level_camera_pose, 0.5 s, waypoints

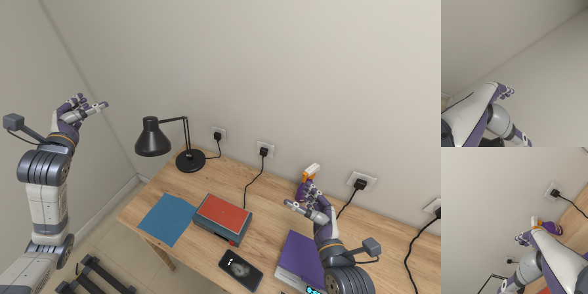R 183 525 321, -63 -13 76, 70 33 64, 96, tips 15 -12 123, 21 106 124, 4 106 125, -13 107 122, -28 104 102. L -378 305 501, 52 -7 85, 85 -9 -52, 96, tips 15 12 123, 21 -106 124, 4 -106 125, -13 -107 122, -28 -104 102. Camera 1774, -5 71 70, 100 7 0
R546631330437487576570533564096t500500500i500500500m500500500r500500500l500500500 L405576375552493585585491448096t500500500i500500500m500500500r500500500l500500500

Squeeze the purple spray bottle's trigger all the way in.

R559641341439512578579513560096 L406576375
